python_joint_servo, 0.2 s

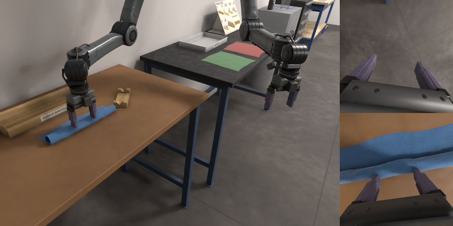R joints 14 17 43 65 -41 -85 -42, 413 -573 920, 1 0 -100, -61 79 -1, 80. L joints 28 -3 -5 68 -1 -96 7, 586 184 1000, 0 0 -100, 0 100 0, 94. Torso joints 641. Camera 1323 -498 1489, -81 25 -52, 27 96 4
right.servo_j([0.237, 0.297, 0.742, 1.142, -0.718, -1.490, -0.727])
right.gripper.move(0.080)
left.servo_j([0.486, -0.053, -0.095, 1.193, -0.020, -1.681, 0.128])
left.gripper.move(0.094)
torso.move(0.641)

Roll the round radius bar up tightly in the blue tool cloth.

right.servo_j([0.209, 0.303, 0.802, 1.149, -0.750, -1.488, -0.751])
left.servo_j([0.485, -0.052, -0.095, 1.195, -0.020, -1.682, 0.128])
